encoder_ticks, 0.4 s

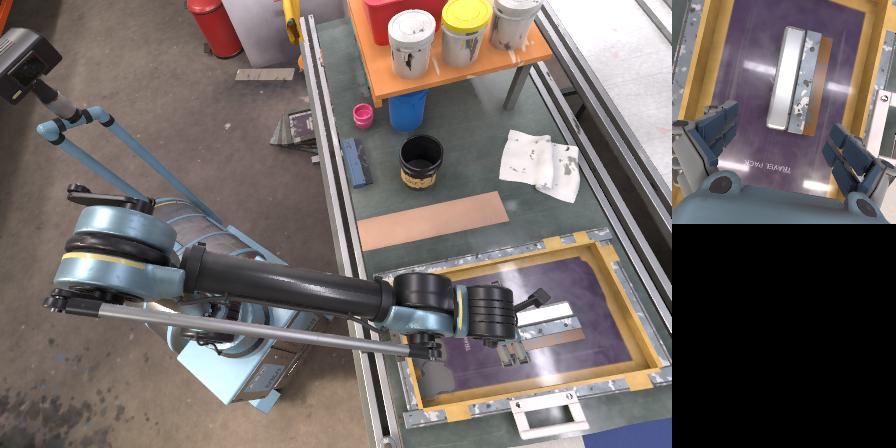R joints -30 13 117 5 69 -16, 847 364 56, 25 25 -93, 71 -71 0, 120. Camera 723 134 893, -35 25 -90, 80 58 -15
1708,2195,3384,2107,2835,1863,120

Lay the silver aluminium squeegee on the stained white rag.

1706,2202,3383,2104,2830,1864,114
